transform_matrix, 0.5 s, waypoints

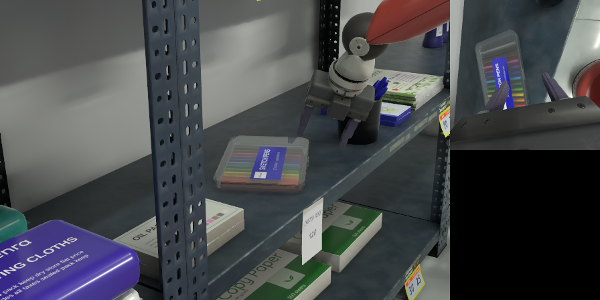R -12 -447 80, -21 -42 -88, -46 84 -29, 69. Camera 1027 53 469, -77 -54 -34, -56 83 -2
matrix: -0.860 -0.463 -0.213 -0.012 -0.347 0.838 -0.422 -0.447 0.374 -0.289 -0.881 0.080; gripper: 0.069

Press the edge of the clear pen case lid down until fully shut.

matrix: -0.862 -0.462 -0.207 -0.014 -0.349 0.839 -0.417 -0.365 0.367 -0.287 -0.885 0.097; gripper: 0.109
